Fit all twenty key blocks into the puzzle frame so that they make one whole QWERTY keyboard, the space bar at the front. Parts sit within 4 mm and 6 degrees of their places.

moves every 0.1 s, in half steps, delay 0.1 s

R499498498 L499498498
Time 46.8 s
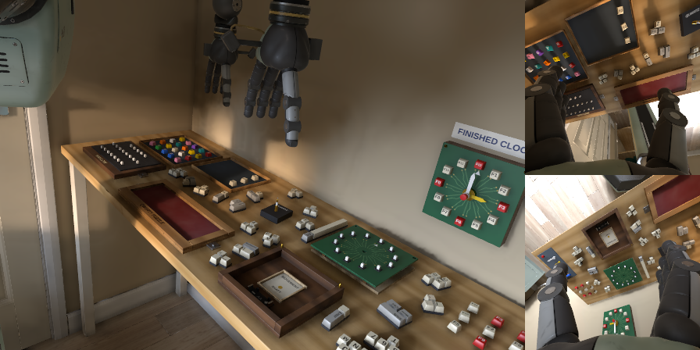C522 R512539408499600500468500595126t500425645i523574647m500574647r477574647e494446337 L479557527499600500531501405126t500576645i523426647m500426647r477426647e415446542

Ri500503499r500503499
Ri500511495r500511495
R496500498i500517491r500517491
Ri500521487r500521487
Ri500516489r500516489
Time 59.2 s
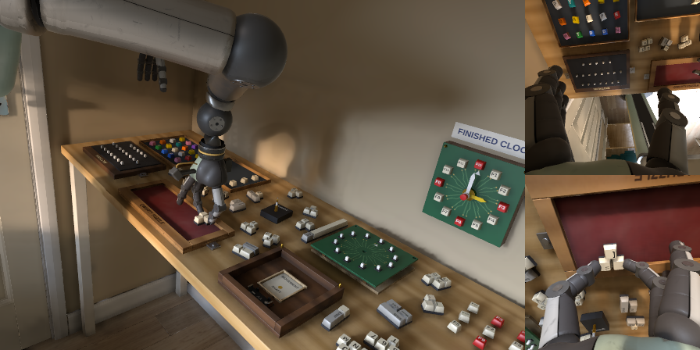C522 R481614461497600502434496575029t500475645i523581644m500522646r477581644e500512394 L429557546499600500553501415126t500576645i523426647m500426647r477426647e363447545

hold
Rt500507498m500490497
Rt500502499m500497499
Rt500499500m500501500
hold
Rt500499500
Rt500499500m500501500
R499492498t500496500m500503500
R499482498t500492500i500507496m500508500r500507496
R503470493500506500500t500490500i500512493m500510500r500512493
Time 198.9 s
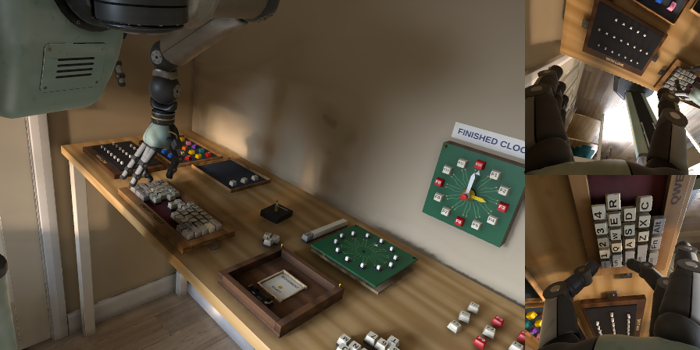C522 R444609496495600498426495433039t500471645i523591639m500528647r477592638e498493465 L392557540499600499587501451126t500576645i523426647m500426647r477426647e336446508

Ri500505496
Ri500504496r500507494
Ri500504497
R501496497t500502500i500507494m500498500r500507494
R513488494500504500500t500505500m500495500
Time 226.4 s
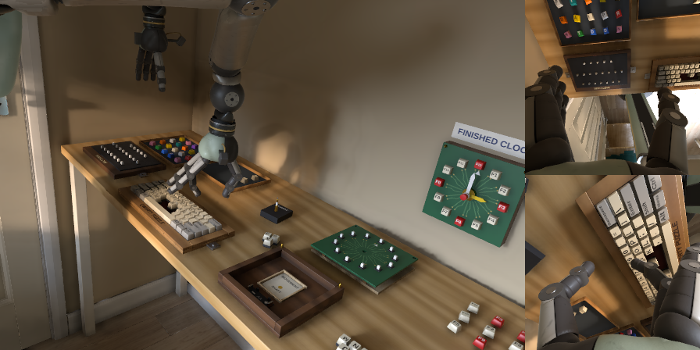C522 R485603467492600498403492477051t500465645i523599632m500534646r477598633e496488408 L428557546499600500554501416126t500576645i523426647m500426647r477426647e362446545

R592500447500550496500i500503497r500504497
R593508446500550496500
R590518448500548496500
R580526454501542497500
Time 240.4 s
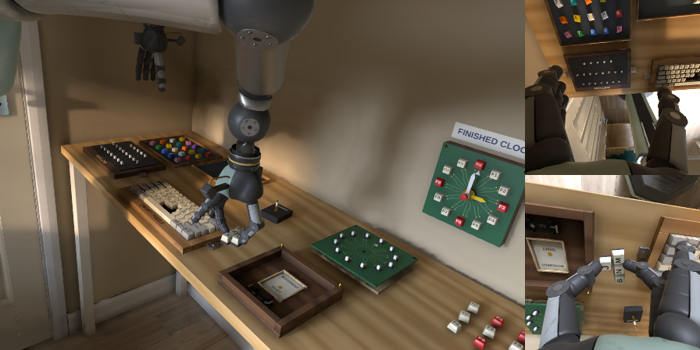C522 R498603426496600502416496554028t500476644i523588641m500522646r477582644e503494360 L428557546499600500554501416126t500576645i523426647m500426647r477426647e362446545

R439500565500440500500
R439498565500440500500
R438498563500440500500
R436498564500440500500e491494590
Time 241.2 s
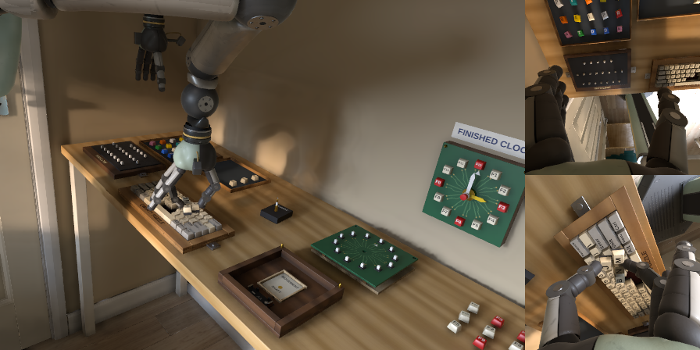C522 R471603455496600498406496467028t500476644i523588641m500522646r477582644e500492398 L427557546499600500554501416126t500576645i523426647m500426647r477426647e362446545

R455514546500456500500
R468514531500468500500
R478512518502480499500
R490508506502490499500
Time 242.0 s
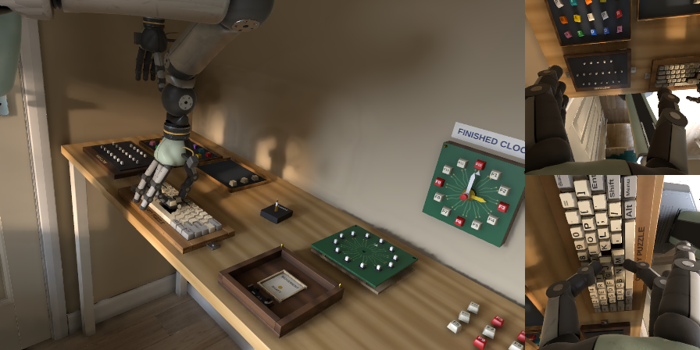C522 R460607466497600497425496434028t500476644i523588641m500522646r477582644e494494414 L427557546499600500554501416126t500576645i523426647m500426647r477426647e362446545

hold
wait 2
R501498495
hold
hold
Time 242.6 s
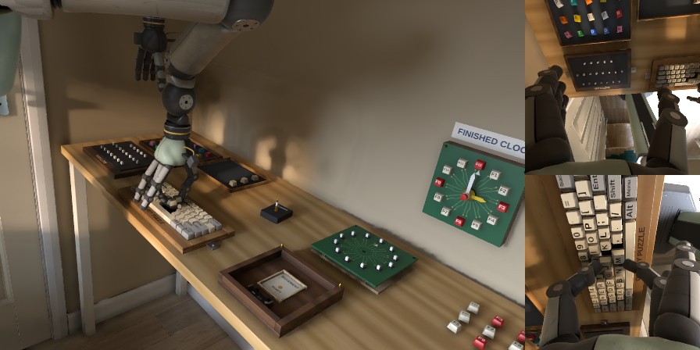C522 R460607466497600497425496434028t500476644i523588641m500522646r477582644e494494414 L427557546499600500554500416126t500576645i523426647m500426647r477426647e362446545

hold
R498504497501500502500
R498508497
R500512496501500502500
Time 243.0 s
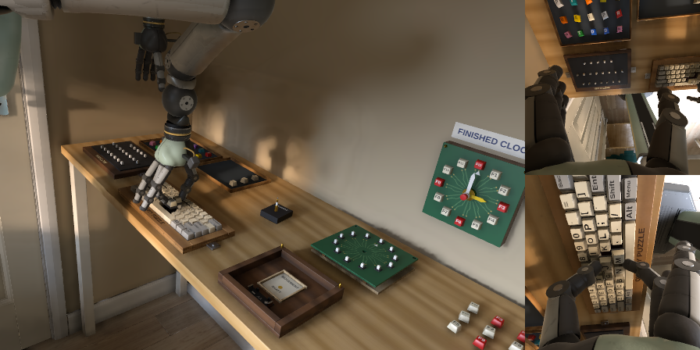C522 R460608466496600497425496434028t500476644i523588641m500522646r477582644e494495414 L427557546499600500554500416126t500576645i523426647m500426647r477426647e362446545

R500514496
R499512498
R499506498
hold
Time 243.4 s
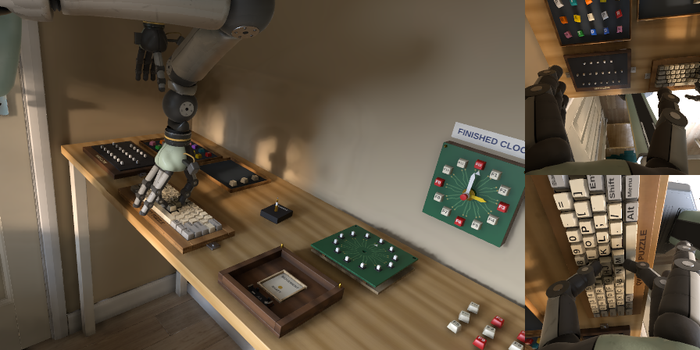C522 R460611466496600498425495434028t500476644i523588641m500522646r477582644e494497414 L427557546499600500554501416126t500576645i523426647m500426647r477426647e362446545

hold
Rt500506499m500491498
Rt500502499m500497499
Rt500499500m500501500
hold
Rt500499500
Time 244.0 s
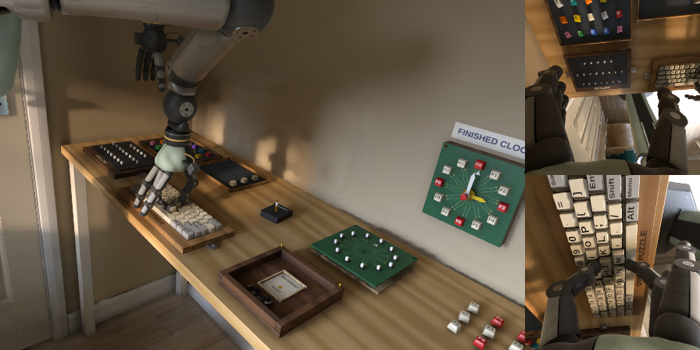C522 R460611466496600498425495434030t500475645i523588641m500523646r477582644e494497414 L427557546499600500554500416126t500576645i523426647m500426647r477426647e362446545

Rt500499500m500501500
R499492498t500497500m500503500
R499488498t500496500
R499486498i500507495m500503500r500509494
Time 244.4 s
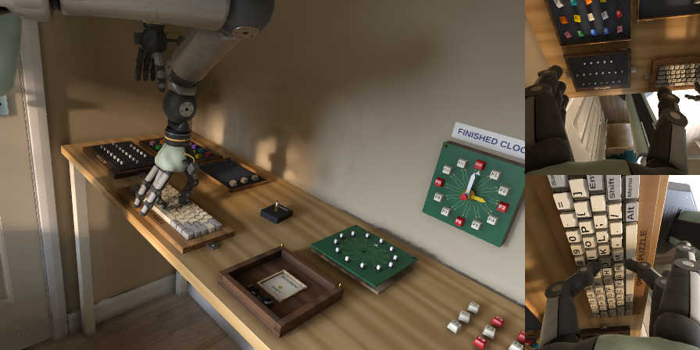C522 R460610466496600498425495434033t500474645i523588641m500525646r477582644e494497414 L427557546499600500554500416126t500576645i523426647m500426647r477426647e362446545

R498486497r500515490
R501490497i500507495r500516489
R501494497t500499500i500507494m500501500r500512491
Ri500507494r500508494
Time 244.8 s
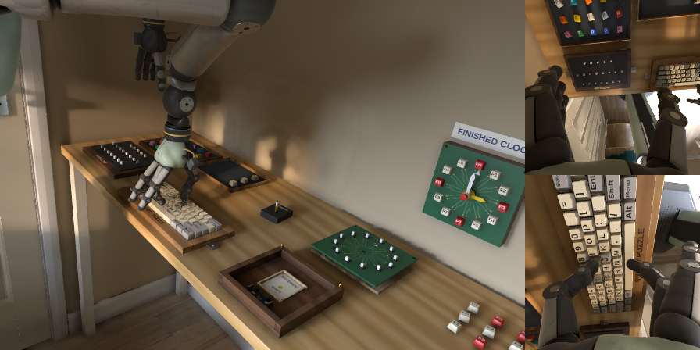C522 R460608466496600498425495434039t500471645i523594636m500528646r477594636e494495413 L427557546499600500554500416126t500576645i523426647m500426647r477426647e362446545

Ri500504497
Rt500498500i500507493m500502500
R498490497t500495500i500504497m500506500
R500478496t500491500i500503497m500509500
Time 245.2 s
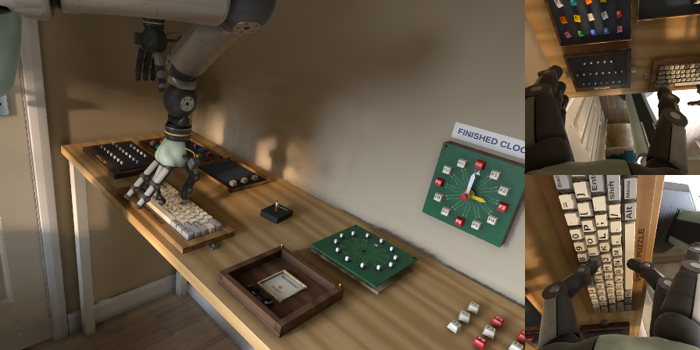C522 R460608466496600498425495434041t500470645i523599632m500528646r477602630e494495413 L427557546499600500554500416126t500576645i523426647m500426647r477426647e362446545

R504460495t500489500m500511500e504472491
R510444489502500499500i500501499r500500499e506454482
R518430484502500496500e508448471
R524424478r500501499e507448465
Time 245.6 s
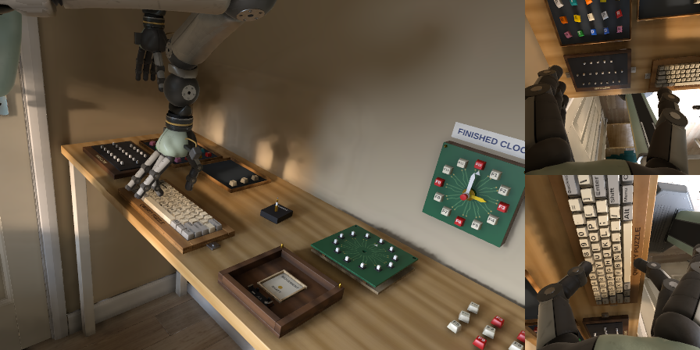C522 R461600465496600498425496433061t500460645i523602630m500539646r477602630e495489411 L427557546499600500554500416126t500576645i523426647m500426647r477426647e362446545

R524428478501500497500
R524436481502500496500
R517456485
R512472488
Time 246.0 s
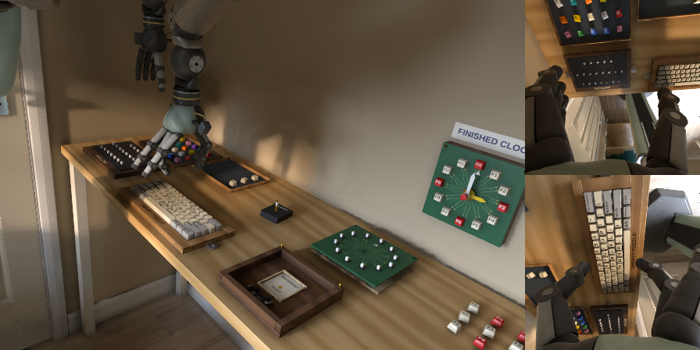C522 R467585461499600500425499433064t500458645i523602629m500541646r477603629e497478402 L427557546499600500554500416126t500576645i523426647m500426647r477426647e362446545

hold
R501496497
hold
hold
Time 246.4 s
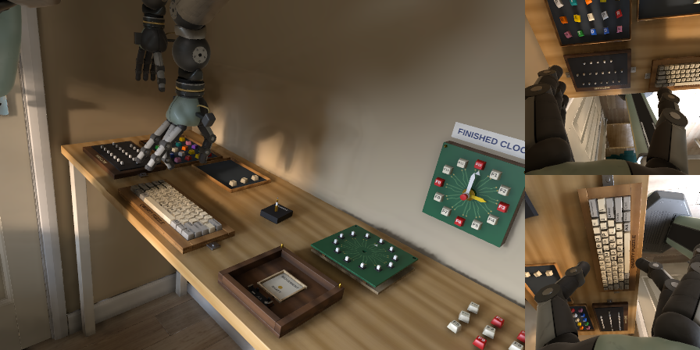C522 R468581460499600500425499433065t500458645i523602629m500541646r477603629e497476400 L427557546499600500554500416126t500576645i523426647m500426647r477426647e362446545

hold
hold
hold
hold
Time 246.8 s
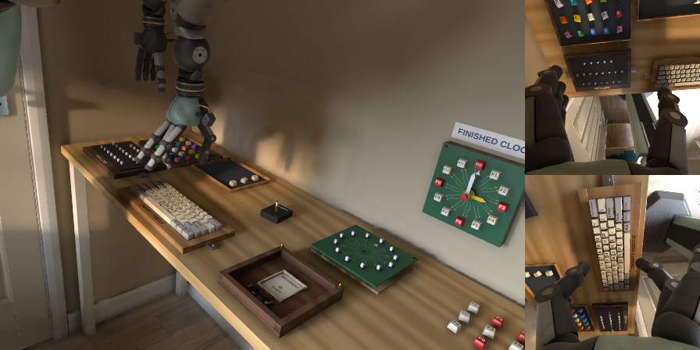C522 R468581460499600500425499433065t500458645i523602629m500541646r477603629e497476400 L427557546499600500554501416126t500576645i523426647m500426647r477426647e362446545

hold
hold
hold
hold
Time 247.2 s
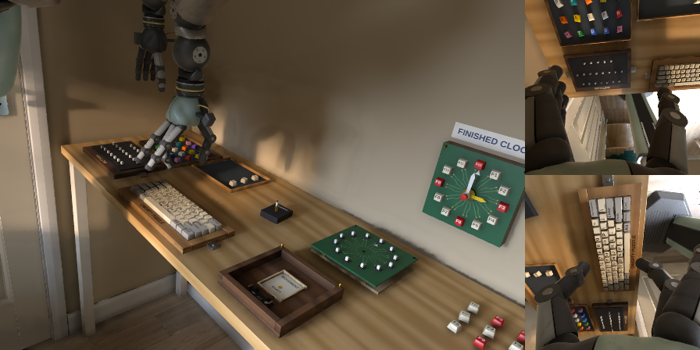C522 R468581460499600500425499433065t500458645i523602629m500541646r477603629e497476400 L427557546499600500554501416126t500576645i523426647m500426647r477426647e362446545

done
